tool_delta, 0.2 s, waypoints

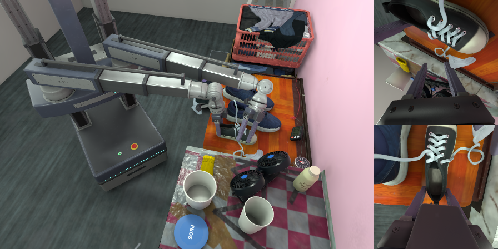R 156 880 641, 20 98 -6, -25 -1 -97, 50. L 246 829 549, -30 76 -57, 88 45 13, 44. Camera 912, -1 80 61, 100 1 0

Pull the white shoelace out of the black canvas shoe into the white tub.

R499499500501500500492 L500501499500500496500
